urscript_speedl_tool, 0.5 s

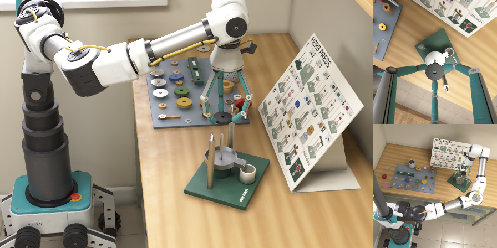R 108 830 1298, 0 100 0, 12 0 -99, 47, tips 0 -30 199, 25 14 199, -26 15 199. Base. Camera 1025, 1 55 83, 100 -2 0

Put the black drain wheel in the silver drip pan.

speedl(in_tool([0.001, 0.000, 0.091, 0.00, 0.00, 0.00]), a=5)
rq_move(209)
set_thumb([0.000, 0.000, 0.000])
set_index([0.002, -0.002, -0.001])
set_middle([0.000, 0.000, 0.000])
set_base([0.000, 0.000, 0.000])
